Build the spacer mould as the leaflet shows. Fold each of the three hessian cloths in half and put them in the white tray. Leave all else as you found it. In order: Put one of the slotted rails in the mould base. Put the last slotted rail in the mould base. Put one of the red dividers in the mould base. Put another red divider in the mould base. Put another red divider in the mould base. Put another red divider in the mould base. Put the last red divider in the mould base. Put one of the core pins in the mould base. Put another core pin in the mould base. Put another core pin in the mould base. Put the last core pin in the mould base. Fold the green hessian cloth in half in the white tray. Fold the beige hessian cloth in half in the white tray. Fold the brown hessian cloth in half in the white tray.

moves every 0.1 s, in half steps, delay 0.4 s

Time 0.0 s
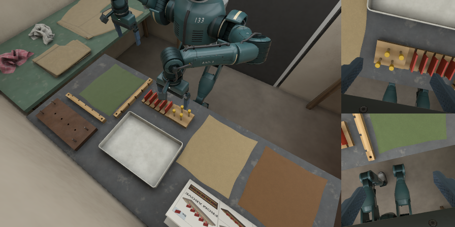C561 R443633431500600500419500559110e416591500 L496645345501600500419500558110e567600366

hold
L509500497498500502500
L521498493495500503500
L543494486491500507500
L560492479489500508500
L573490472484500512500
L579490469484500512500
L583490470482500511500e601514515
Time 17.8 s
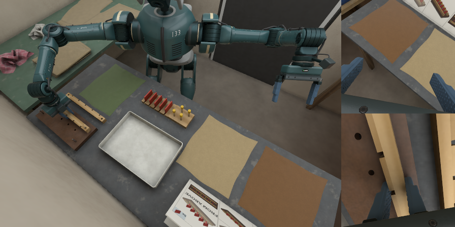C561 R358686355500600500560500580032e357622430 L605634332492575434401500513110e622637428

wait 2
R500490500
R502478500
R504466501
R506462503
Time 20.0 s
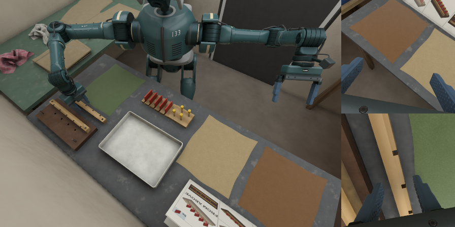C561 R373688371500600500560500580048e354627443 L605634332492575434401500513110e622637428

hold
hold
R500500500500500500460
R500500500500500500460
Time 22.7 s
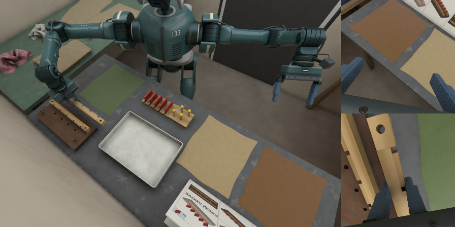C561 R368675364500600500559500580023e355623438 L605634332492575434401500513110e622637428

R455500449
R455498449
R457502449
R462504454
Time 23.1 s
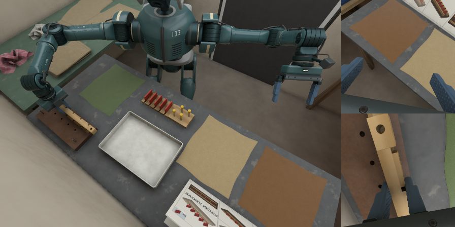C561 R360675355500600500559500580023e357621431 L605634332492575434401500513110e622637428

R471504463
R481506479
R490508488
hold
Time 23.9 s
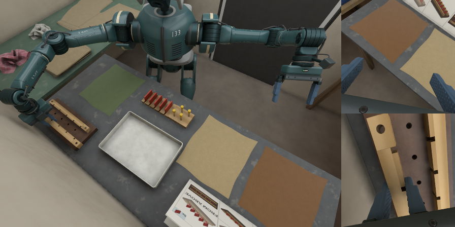C561 R347676340500600500559500580023e364620413 L605634332492575434401500513110e622637428

R495500503
R489500508
R482498513500502500500
R475498519
R472500522
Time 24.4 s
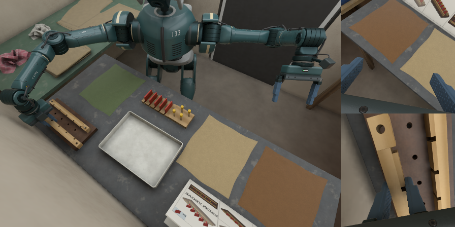C561 R347677340500600500559500581023e364620414 L605634332492575434401500513110e622637428

R470500524
R472500522
R477500517
R482500513
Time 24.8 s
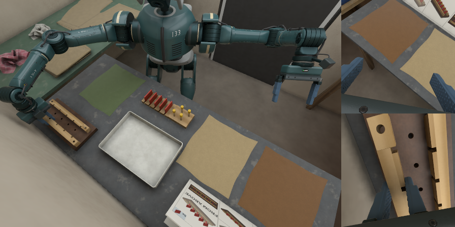C561 R343676343500600500560500580023e363620415 L605634332492575434401500513110e622637428

R489500508
hold
hold
R500500500
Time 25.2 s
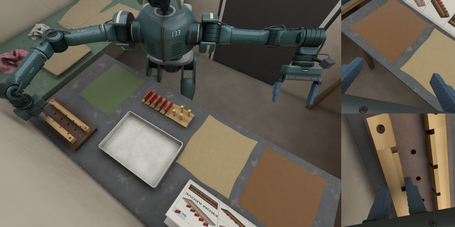C561 R338677347500600500560500580023e361621419 L605634332492575434401500513110e622637428

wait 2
R500504500
R500506502500500498500
R500508502
R500508500
R500510500
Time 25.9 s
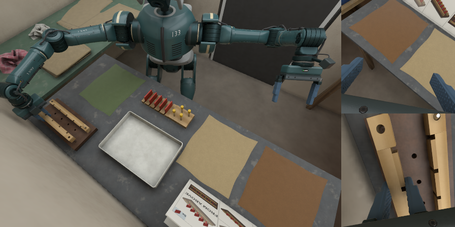C561 R336677348500600500560500580023e361621419 L605634332492575434401500513110e622637428

R500510500
R500508500
R502508500
R502510500
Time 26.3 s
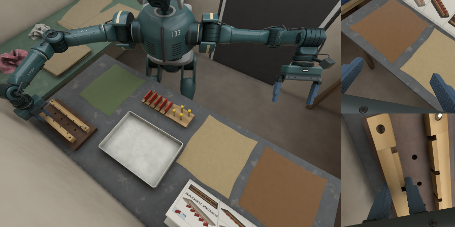C561 R336679348500600500560500580023e361622419 L605634332492575434401500513110e622637428

R500510500
R498508500
R500508500
R500508500
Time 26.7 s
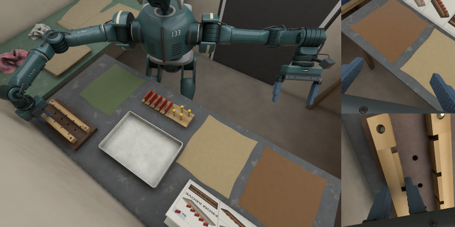C561 R337681348500600500560500580023e361623419 L605634332492575434401500513110e622637428

R500510500
R500510500
R500510500
R500508500
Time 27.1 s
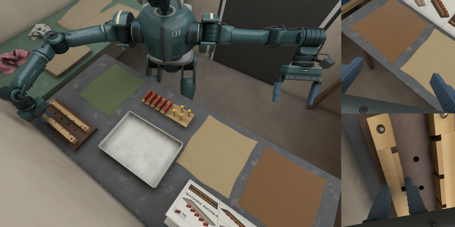C561 R336683348500600500560500580023e361623419 L605634332492575434401500513110e622637428

R500508500
R500508500
R500510500
hold
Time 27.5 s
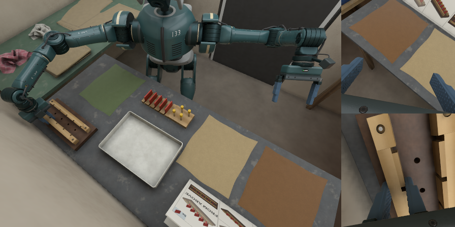C561 R336685348500600500560500580023e360624419 L605634332492575434401500513110e622637428

hold
R500502500
hold
hold
hold
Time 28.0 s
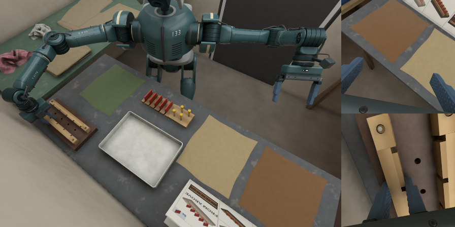C561 R336685348500600500560500580023e360624419 L605634332492574434401500513110e622637428

hold
hold
R500502500500500500521
hold
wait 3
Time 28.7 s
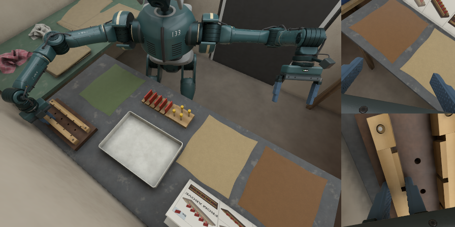C561 R336685348500600500560500580023e360624419 L605634332492575434401500513110e622637428

hold
hold
hold
R502484500
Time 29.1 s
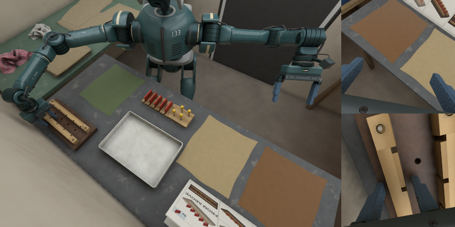C561 R336686348500600500560500580044e360625419 L605634332492575434401500513110e622637428

R504466503
R510448503
R521444507500496500497
R547454513500484500500
R569472522500472500495
R585486529500466500500
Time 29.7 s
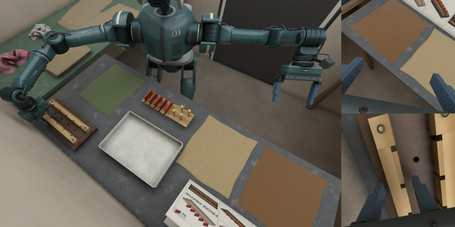C561 R337681349500600500560500580044e360623420 L605634332492575434401500513110e622637428

R591492530500466500500
R595494530500466500500
R595494530500466500495
R594496532500466498500e498494516
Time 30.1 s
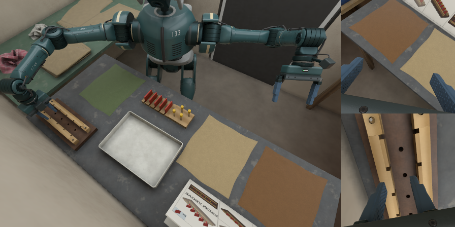C561 R346673351500600500551500586039e359621425 L605634332492575434401500513110e622637428

R594496532502464498500e499492510
R595494530502464498500
R595494530500466498496
R595496530500466498500
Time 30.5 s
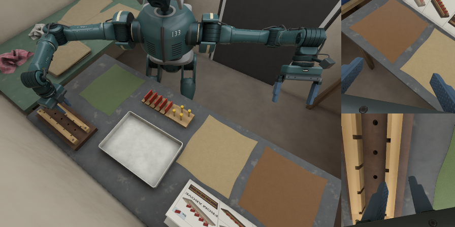C561 R365672358499600499529501596034e356622432 L605634332492575434401500513110e622637428

R595498528500466498500
R596500522502464498500
R596504520502464498500e514480464
R596504520500466500500e518474458
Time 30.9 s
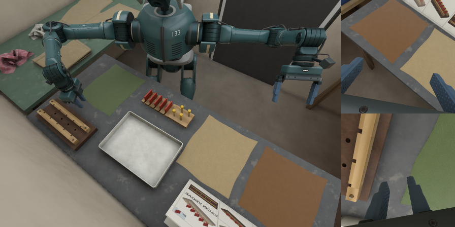C561 R384670364500600499504501600030e356621434 L605634332492575434401500513110e622636429

R596504522500466500500
R594504520500466498500
R596504520500466498497
R596502520500466498500
